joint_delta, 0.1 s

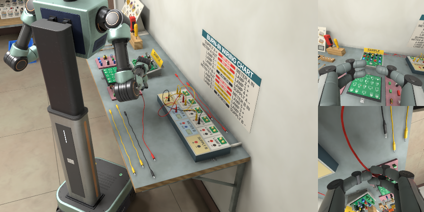R joints -40 24 132 33 -74 -105, 259 -218 129, 20 31 -93, -49 85 18, 0, tips 0 -7 129, 12 7 131, -12 0 128. L joints -32 21 139 48 -38 60, 421 147 324, 77 -54 -33, -58 -82 0, 18, tips 0 18 130, 12 -17 130, -12 -17 130. Torso joints 870. Base. Camera -1162 -1038 1197, 73 35 -59, 43 -90 0

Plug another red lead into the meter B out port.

R570589512505346495500t500512491i500488493m500493496 L499502501499502501501t500501499i500500500m500500500 B500500500
